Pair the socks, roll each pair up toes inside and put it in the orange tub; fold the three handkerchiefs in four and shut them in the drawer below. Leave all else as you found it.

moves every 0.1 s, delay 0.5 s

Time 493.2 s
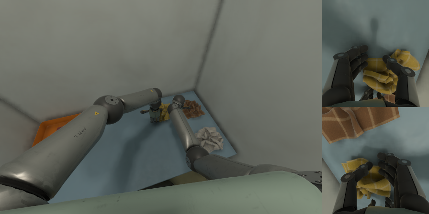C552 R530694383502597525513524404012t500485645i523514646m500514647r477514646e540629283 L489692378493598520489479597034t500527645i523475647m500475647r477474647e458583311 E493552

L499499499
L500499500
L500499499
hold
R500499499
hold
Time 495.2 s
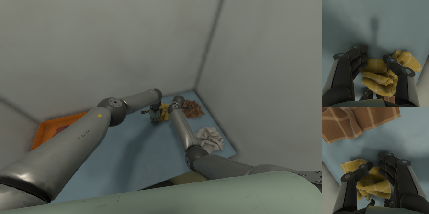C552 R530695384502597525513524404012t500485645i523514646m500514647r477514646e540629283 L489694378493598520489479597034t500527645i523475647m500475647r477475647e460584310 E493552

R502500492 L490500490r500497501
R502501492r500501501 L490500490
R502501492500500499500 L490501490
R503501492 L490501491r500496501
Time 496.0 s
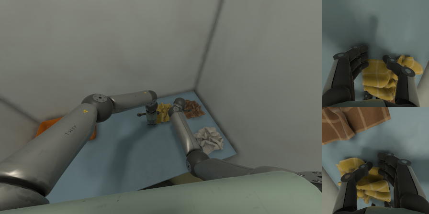C552 R532696379502597525513524404011t500485645i523514646m500514647r477512645e541631279 L483694373493598520489479597034t500527645i523475647m500475647r477477646e447582312 E493552

R502502491m500502501r500507503 L490501490r500494502
R502502491m500503501r500509504 L490502491
R503503491 L490502491r500493502
R503503491r500510504 L490501490
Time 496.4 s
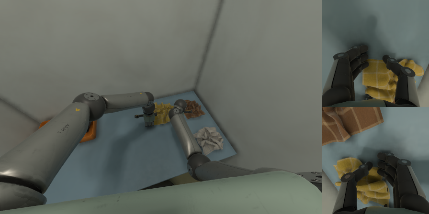C552 R533696377502597525513524404011t500485645i523514646m500513646r477511645e542632277 L479694370493598520489479597034t500527645i523475647m500475647r477477646e441581313 E493552

R503503491m500503501r500511504 L490502491r500492502
R502503491r500512504 L491502492
R502503492m500503501r500513504 L492501493r500492502
R502503494m500503501 L495502494r500492502
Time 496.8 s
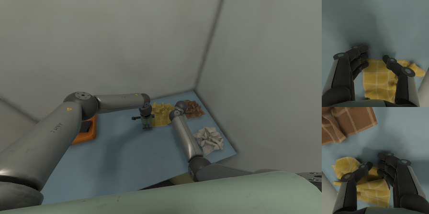C552 R534696374502597525513525404011t500485645i523514646m500513646r477510646e543634274 L475694366493598520489479597034t500527645i523475647m500475647r477477646e434580313 E493552

R501503496r500514504 L497502497r500492502
Rm500503501r500515504 L498502498
hold
Rr500515504
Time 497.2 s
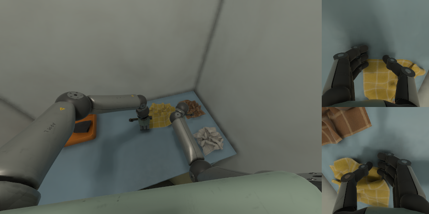C552 R535696371502597525513525404011t500485645i523514646m500513646r477510646e544635271 L471694363493598520489479597034t500527645i523475647m500475647r477476646e429579312 E493552

hold
R501503497r500515504 L497502498
R501502495r500515504 L493501496r500492503
R501502495m500502500r500515503 L490501495
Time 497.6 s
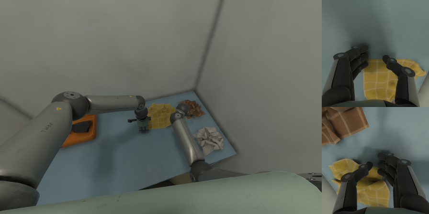C552 R535696370502597525513525404012t500485645i523514646m500514647r477512646e544635271 L470694362493598520489479597034t500527645i523475647m500475647r477475646e427579312 E493552

R501503495m500499500 L489501495
R501503494m500498499r500513503 L488502494
R500502494 L489502494r500494501
Rr500511504 L491502495
hold
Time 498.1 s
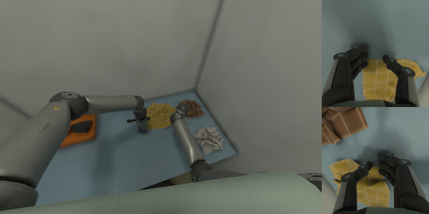C552 R535696369502597525513525404014t500485645i523514646m500516647r477514646e544636270 L468694361493598520489479597034t500527645i523475647m500475647r477474647e426578312 E493552

Rr500510504 Lr500495501
R501503498r500509503 L499502499r500496501
Rr500509503
R500501498t500496500i500504500m500503500r500513503 L499500499t500503500i500497500m500496500r500493500
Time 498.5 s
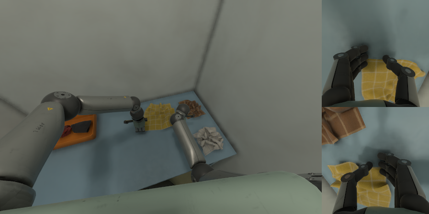C552 R535695368502597525513524404012t500485645i523514646m500515647r477517646e545636269 L464694359493598520489479597034t500527645i523475647m500475647r477473647e421578311 E493552

R500498498t500493500i500508500m500507500r500517502 L499497499t500504500r500492500
R499496498499500500500t500489500i500510500m500510500r500521501 L501495500i500497500
R498495498498500500500t500488500i500512500m500512500r500523500 L503493500499501500500r500498500
R496495500496499500500t500490500r500519499 L506494500497501499500r500503500
R492497503492498500500m500506500 L508497501494502498500r500505500
R488499505490497500500r500494499 L511500503491503498500
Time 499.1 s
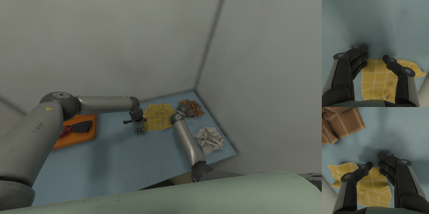C552 R536695368502597525513524404012t500484645i523514646m500514646r477516647e546636269 L463694359493598520489479597034t500527645i523475647m500475647r477473647e420577311 E493552

R486500506489497500500r500487499 L514501504490503498500r500503499
R486500505489498501500r500487499 L514501503491503497500
R488499503490498501500 L512501502492502497500
R490501500493498500500 L510502500494502498500
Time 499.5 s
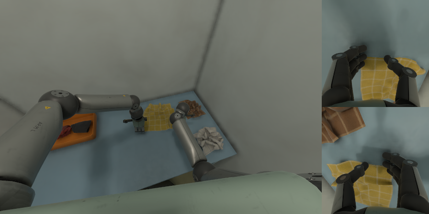C552 R535693367502598521514521403036t500473645i523526646m500526646r477540648e547636271 L464692359493598518490482598041t500530645i523471647m500471647r477467647e421576311 E493552

R492504498497499500500r500498500 L508505499
R494506498 L505506499
R497505499 L503505499
R498503499 L501503499
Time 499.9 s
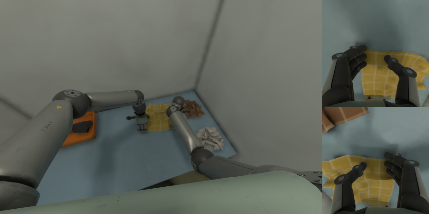C552 R530694369501600507517507402042t500470645i523529646m500529646r477534647e546630283 L469692360497600506493494600041t500531645i523471647m500471647r477471647e430578312 E493552

hold
L500500499
hold
hold
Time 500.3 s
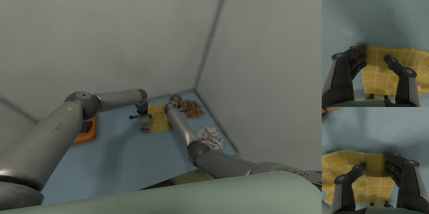C552 R525695369501600498519498402042t500469645i523529646m500529646r477530646e542627287 L473694360499600499495501600041t500531645i523471647m500471647r477472646e436580312 E493552

hold
Rr500500501 L500501499
R501501499
Lt500501500
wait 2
L500501498
hold
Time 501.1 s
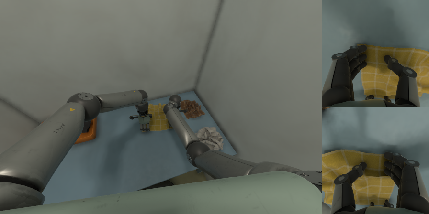C552 R525696369501600499519498402042t500469645i523529646m500529646r477529646e542627288 L474695361499600499495501600041t500530645i523471647m500471647r477472646e437581313 E493552

Lt500501500
Lm500499500
hold
Lt500501501
Li500499500
R500499499500500500500r500501500 Lt500502501
R501497498
R502496498
R501496496500502500500r500499500
R500496494500505500500r500499500
R501498491499508501500
R501500491499508502500
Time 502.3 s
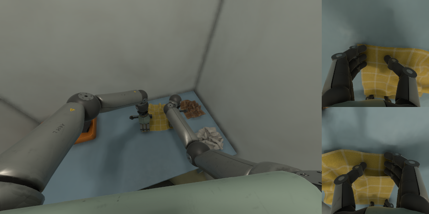C552 R525696369500600498519498402042t500469645i523529646m500529646r477529647e541627288 L474695361499600499495501600041t500530645i523471647m500471646r477472646e437581313 E493552

R501501494499506501500
R500502497500504500500
R500502499500502500500
R500503499
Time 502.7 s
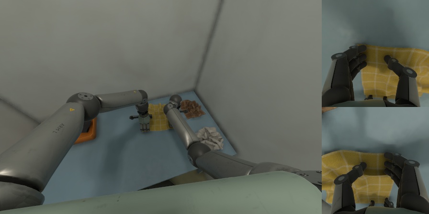C552 R525695368500600498514498401042t500469645i523529646m500529646r477529647e543628287 L474695361499600499495501600042t500530645i523471647m500471646r477472646e437581313 E493552

hold
hold
L500502499
hold
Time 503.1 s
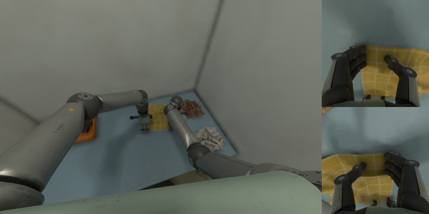C552 R525696366499600497506497400042t500469645i523529646m500529646r477529647e543628286 L474695361499600499495501600042t500530645i523471647m500471646r477472646e437581313 E493552

R500501499t500499500
R500502499 Li500501500
L500501498t500503500
Rt500498500 Lm500501500
L500502499
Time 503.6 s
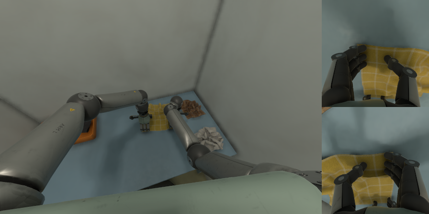C552 R525696366498600497505497400041t500470645i523529646m500529646r477529647e542628286 L474695361499600500495500600042t500530645i523471647m500471646r477472646e437581313 E493552

Ri500500501 Lt500502501
Rt500500501i500499501m500499500r500498500 Lt500500501i500502500m500502500r500501500
Rt500501500 Lt500499500m500501500
Rt500506499i500498499m500497499r500496499 Lt500494499i500504500m500503500r500503500
Rt500511498i500495499m500494499r500494499 Lt500490498i500506499m500505499r500505499
Rt500511498i500494499 Lt500489498m500506499r500506499
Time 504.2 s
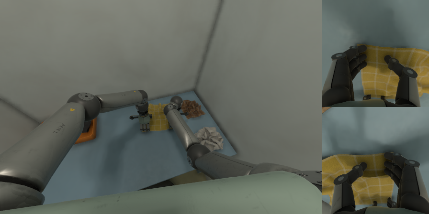C552 R525696366498600497505497400041t500470644i523529646m500529646r477529647e542628286 L474696361499600499495501600042t500531645i523471647m500471646r477472646e437581313 E493552

Rt500509498m500495499r500495499 L500501498t500490498i500505499m500506499r500506499
R501501498t500507499i500495500m500495500r500495500 Lt500493498i500505499m500505499r500505499
Rt500505499i500495500m500495500r500496499 L500501498t500494499i500505500m500505500r500505500
R501501499t500503500r500497500 Lt500497500
Rt500500501 L500501499t500500501m500502501r500502501
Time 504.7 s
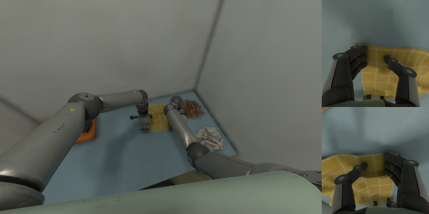C552 R525697366499600497505497400035t500474644i523527646m500526646r477525646e542628286 L474696361499600499495501600036t500527644i523474646m500473646r477474646e438581313 E493552

R500502499t500498502i500499501m500500501
Rr500500501 L499502500t500502502
Rt500497501
Rt500496501i500501501m500501501r500501501 Lt500503502i500499501m500499501r500499501
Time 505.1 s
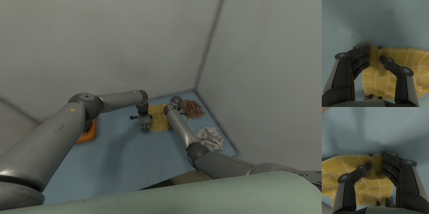C552 R525697366499600497505497400021t500482642i523522645m500521645r477520646e542628286 L474696361499600499495501600022t500519642i523479645m500479645r477479645e438581313 E493552

R501502499i500500501 Lt500504502
Rt500497502 L499502499t500505502i500499501
Rt500499502m500500501r500499501 L499502499t500502502i500500501m500500501r500500501
R500502499t500498501i500501501m500501500r500500501 Lt500500501
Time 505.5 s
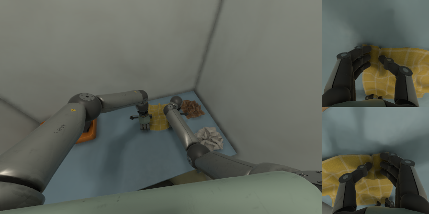C552 R525697366499600497505497400018t500483643i523519645m500519646r477519646e542628287 L474696361500600499496501600018t500517643i523482646m500481646r477482646e438581313 E493552

Rt500502499i500498500m500498499r500497499 L500501499t500496499i500503499m500502499r500503499
R501502499t500507498i500496499m500495499r500495498 Lt500492497i500505498m500505498r500505498
Rt500509497i500495499m500494499r500494498 Lt500492497i500505498
R501501498 L499501499t500493498i500504499m500504499r500504499
Rt500505498i500496499m500497499r500496499 Lm500503500
Rt500504499i500497500m500497500 L500501498t500497499i500502500r500502500
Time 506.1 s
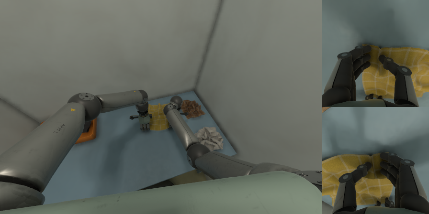C552 R525697366498600497505497400019t500482644i523519646m500519646r477519647e542628287 L474696361500600499495501600019t500518644i523482647m500481647r477481647e438581313 E493552

R500501499t500502500 L500501499r500502500
Rr500499500 Lt500500501r500501501
Rt500499501i500500501r500499501 Lt500502502i500499501m500499501r500500501
Rt500498502i500501501m500501501r500500501 L500502499t500503502r500499501
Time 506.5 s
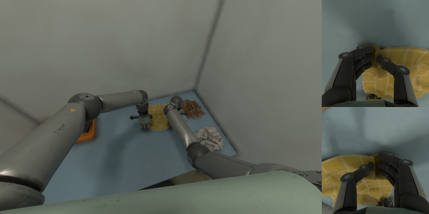C552 R525697366499600497505497400007t500489642i523515645m500513645r477513645e542628286 L474696361499600499495501600006t500510642i523487645m500486645r477486645e438581313 E493552

R501502500i500500501m500500501 Lt500502501i500500501
Rt500500501i500499501r500499500 Lt500499500i500501501m500501501r500501501
R500502499t500502500m500498500r500498500 L500502499t500497499i500502500m500502500r500502500
Rt500504498i500497499m500497499r500496499 Lt500495499i500503500m500503500r500503500
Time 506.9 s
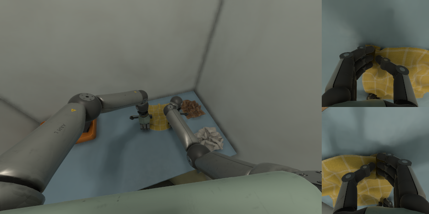C552 R525697366499600497505497400002t500491641i523512645m500511645r477511645e542628286 L474696361499600499496501600004t500509642i523488645m500487645r477488645e438581313 E493552

R501502499t500505498m500497499 Lt500495498i500503499
R501501499i500497499m500497499r500497499 L499501500m500503500r500503500
Ri500498500 Lt500496499i500502500
R500501499 Lm500504500
Rm500498500r500499500
R501502499 Lt500496498i500502499r500502499
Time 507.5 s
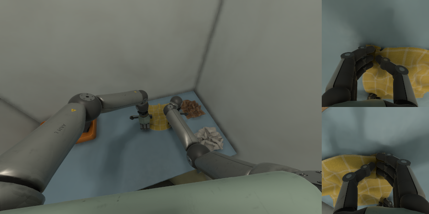C552 R525697366499600497505497400001t500492642i523511645m500510645r477510645e542628287 L474696361499600499496501600002t500508642i523490645m500488645r477489645e438581313 E493552

Rt500502500i500499501r500499500 L500502499t500495498m500505499
Rm500498500 Li500502500
R501501499r500499500 Li500501500
Rt500503499i500499500m500497500r500498500 L500501499r500501500
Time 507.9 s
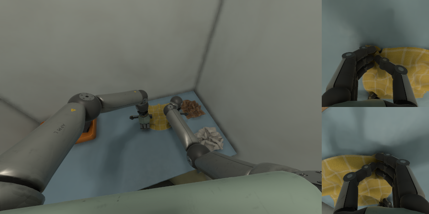C552 R525697366498600497505497400000t500494641i523509644m500509644r477507645e542628286 L474696361499600499496501600000t500506642i523492645m500489645r477491645e438581313 E493552

hold
R500502498t500504499i500499500
Ri500498500m500496499 Lr500501500
hold
Rr500499500
Rt500504498r500498500
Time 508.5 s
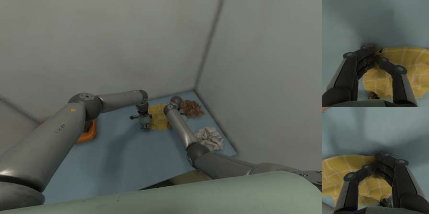C552 R525697366499600497505497400000t500494642i523508645m500509645r477506645e542628286 L474696361499600499495501600000t500506642i523494645m500489646r477493644e438581313 E493552

R501500498m500495499 L500500499
R501498498 L500497499
R500494499i500499500 L500493499r500501500
R500491499i500499500 L500490498i500501500
R500488498501500500500t500504499 L500489498m500506498
R501487498502500500500 L499488499502499500500t500496499r500501500
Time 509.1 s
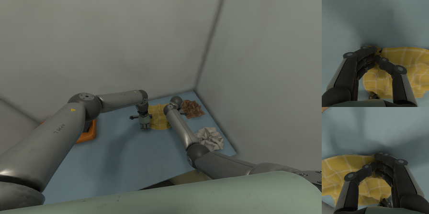C552 R525697366498600497505497400000t500495642i523506645m500509645r477505645e542628286 L474696361499600499495501600000t500506642i523494644m500489646r477493645e438581313 E493552

R501488499504500500500i500499500 L499488498504499500500
R500488499506499500500t500505498m500494498r500499500 L500488497505499500500
R501488498506499500500i500499500 L499488497506499500500t500496498i500501500r500501500
R502489498506500500500m500493498 L499489497506499500500m500507498
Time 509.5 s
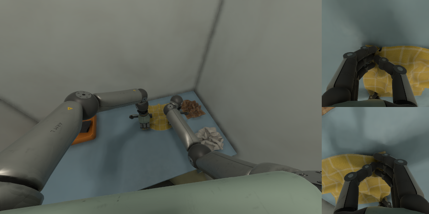C552 R525695366498600497505497400000t500495642i523505645m500509646r477503645e543628286 L474693360499600499495501600000t500505642i523494644m500489646r477494645e436579313 E493552

R501491498505500500500t500505498i500499500r500499500 L500492497504500500500t500495498
L500495498
L501498499i500501500r500501500
Rt500505498i500499500r500499500
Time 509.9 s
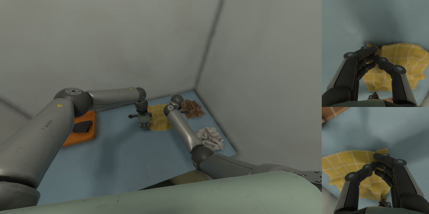C552 R525690366498600503506503400000t500496642i523505645m500509646r477503645e547630284 L474689360499600504494496600000t500504642i523495644m500489646r477494645e430576313 E493552

Rt500502499i500501500m500494498r500501500 Lm500508497
Rt500498501i500503501m500496499r500503501
Lr500501500
Rr500502501
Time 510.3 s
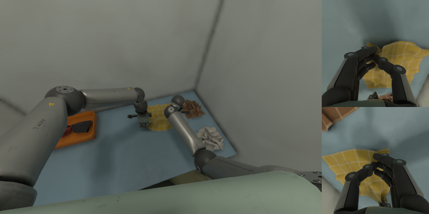C552 R526687366499600509506509401000t500496642i523504645m500509647r477502645e549632281 L473685360499600510494490599000t500504642i523496644m500488647r477495645e426574313 E493552

R500500498499500500500t500496501i500504501m500500499r500504501
R499502497497499500500t500488501i500511501m500509499r500512501
R498504496495499500500t500481501i500517501m500513499r500516500
R498506496494499500500t500481501i500517501m500516500r500516500 L500499499
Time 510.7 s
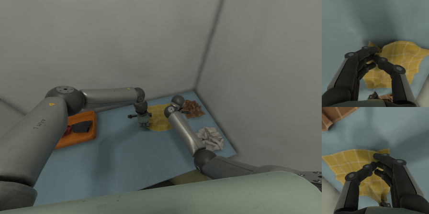C552 R526687366498600509506509401000t500495643i523505645m500509647r477503645e549632281 L474685360499600510494490599000t500503642i523497644m500488647r477496645e426574313 E493552

R498507497494499500500r500513500
R499507498494499500500i500506500
R499508499496499501500m500503500
R499509501
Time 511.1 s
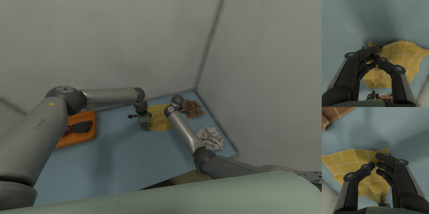C552 R525688365499600506507506400006t500489644i523511646m500512646r477510646e549632282 L474685360499600510494490599000t500503642i523497644m500488647r477497645e426574313 E493552

R500508501
R500506500
R501505499
R501503499
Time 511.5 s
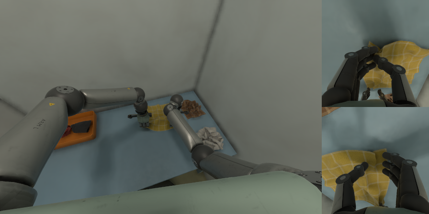C552 R525691364498600497508497400035t500473645i523525647m500525647r477525646e547629285 L474685360499600510494490599000t500503642i523497644m500488647r477497645e426574313 E493552

R500501499
hold
hold
hold
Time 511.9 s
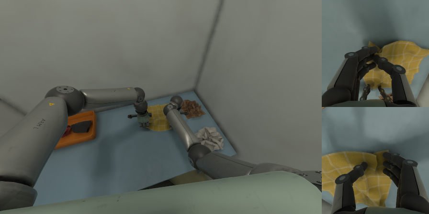C552 R524695365498600496509496400036t500472645i523526647m500526647r477526646e543629285 L474685360499600510494490599000t500503642i523497644m500488647r477497645e426574313 E493552

R500500499
hold
R500500499
R501501498
hold
Ri500501500r500501500
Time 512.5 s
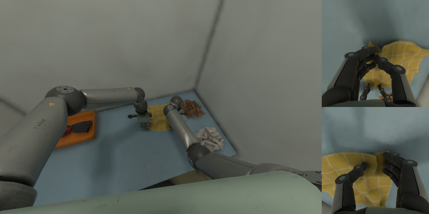C552 R524696365498600496509497400036t500472645i523526647m500526647r477526646e542629285 L474685360499600510494490599000t500503642i523497644m500488647r477497645e426574313 E493552

Rt500497500i500503500m500503500r500503500
Rt500496500
hold
Ri500501500m500501500
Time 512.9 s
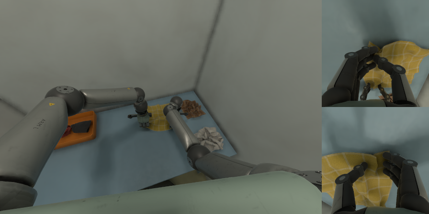C552 R524696365498600497509497400036t500472645i523526647m500526647r477526646e542629285 L474685360499600510494490599000t500503642i523497644m500488647r477497645e426574313 E493552

R501501498t500494500i500504500m500503500r500503500
R501501497t500496500i500502500m500501500r500501500
R501500495t500492500i500506500m500504500r500504500
R501500495t500495500i500504500m500501500r500501500
R501500495t500492500i500508500m500504500r500504500
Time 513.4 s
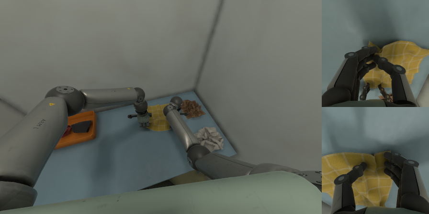C552 R524696365498600497509497400041t500470645i523528647m500529647r477528646e542629285 L474685360499600510494490599000t500503642i523497644m500488647r477497645e426574313 E493552

R501500495t500490500i500510500m500507500r500507500
Rt500490500i500510500
R500500498t500492500i500508500
Rm500502500
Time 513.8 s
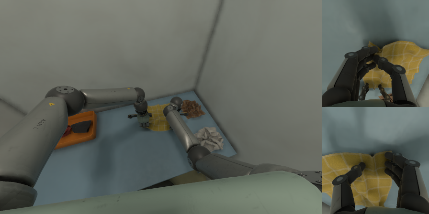C552 R525696364498600497509497400046t500467645i523530646m500530647r477530646e543629284 L474685360499600510494490599000t500503642i523497644m500488647r477497645e426574313 E493552

Rt500500501i500501500m500499500r500499500
Rt500507500i500497500m500497500r500496500
Rt500512500i500494500m500494500r500494500
Rt500513499i500493500r500494500
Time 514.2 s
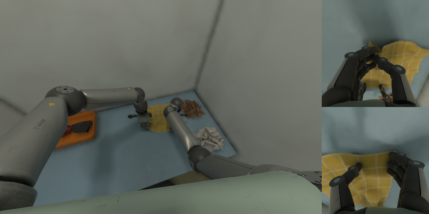C552 R525696362498600497509497400062t500457644i523541646m500537647r477537646e543630283 L474685360499600510494490599000t500503642i523497644m500488647r477497645e426574313 E493552

Rt500511499i500493500m500494500r500495500
Rm500495499r500496499
Ri500495500m500495500r500496500
Rt500501500i500496500
Rr500497500
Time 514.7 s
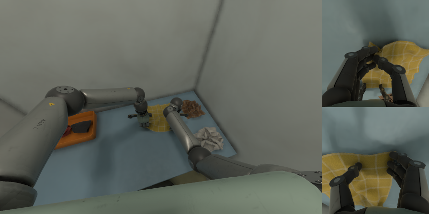C552 R525696362498600497509497400060t500458645i523541646m500536647r477536646e543630283 L474685360499600510494490599000t500503642i523497644m500488647r477497645e426574313 E493552

R501500499i500497500
Rt500499501m500499500r500499500
hold
R501501499
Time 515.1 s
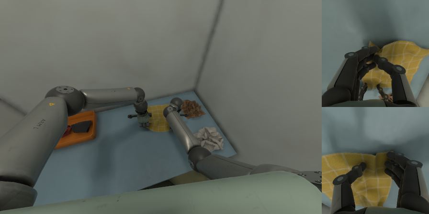C552 R524696362498600496509496400042t500470644i523534646m500529646r477530646e543630283 L474685360499600510494490599000t500503642i523497644m500488647r477497645e426574313 E493552

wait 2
Rt500496500i500502500m500504500r500504500
Rt500493500i500505500m500508500r500508500
Rm500509500r500509500
Rt500492501i500505501m500508500
Rt500493501i500505501m500506500
Rm500505500
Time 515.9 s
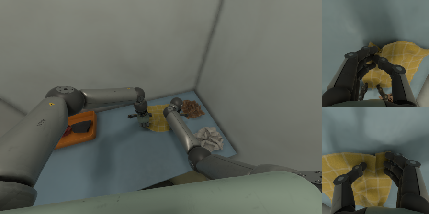C552 R525696363498600497509497400040t500470644i523531646m500527646r477527646e543630283 L474685360499600510494490599000t500503642i523497644m500488647r477497645e426574313 E493552

Rt500495501m500501501
Rt500499500i500501500
Rt500505500i500497500m500497500r500498500
Rt500510499i500495500m500495499r500496500
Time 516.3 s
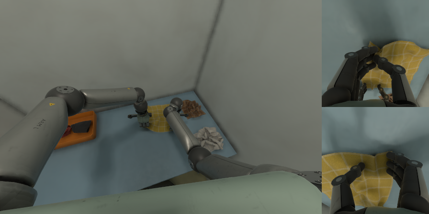C552 R525696362498600497509497400053t500465644i523534646m500535646r477535646e543630283 L474685360499600510494490599000t500503642i523497644m500488647r477497645e426574313 E493552

Rt500512498i500494499m500493499r500494500
Rt500511498i500493499m500494499r500494499
Rt500509498i500493499m500494499r500494499
Rt500507499i500494500m500494500r500495500
Rt500503500m500496500
Rt500502500i500496500m500497500r500497500
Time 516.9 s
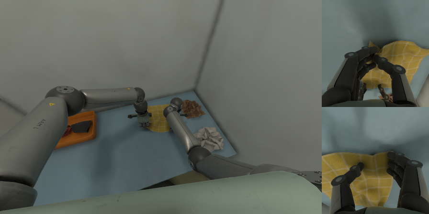C552 R525696363498600497509497400054t500464645i523535646m500536647r477535646e543630283 L474685360499600510494490599000t500503642i523497644m500488647r477497645e426574313 E493552

R501501499t500500501i500497501r500498500
Rt500499501i500498501
Rt500498502i500499501m500499501
Ri500500501
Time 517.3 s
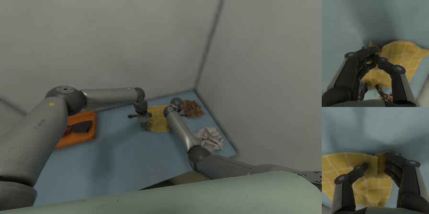C552 R525697362498600496509496400038t500475643i523529645m500530646r477529645e543630283 L474685360499600510494490599000t500503642i523497644m500488647r477497645e426574313 E493552

Rt500497501i500501501r500501501
Rt500497501i500500501m500498500r500500501
Rt500501500m500499500
Rt500505500i500498500m500497500r500498500
R500501499t500505499r500497499
Rt500508498i500495499m500496499r500496499
